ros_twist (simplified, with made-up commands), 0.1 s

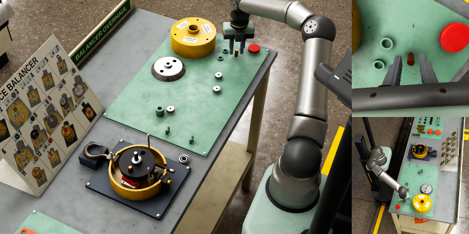R 413 -496 964, 0 0 -100, -89 -46 0, 28. Camera -28 951 2236, 29 -60 -74, -91 -42 -1

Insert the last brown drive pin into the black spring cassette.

twist: {linear: {x: 0.000, y: 0.000, z: 0.000}, angular: {x: 0.00, y: 0.00, z: 0.00}}
gripper: {position: 0.000}
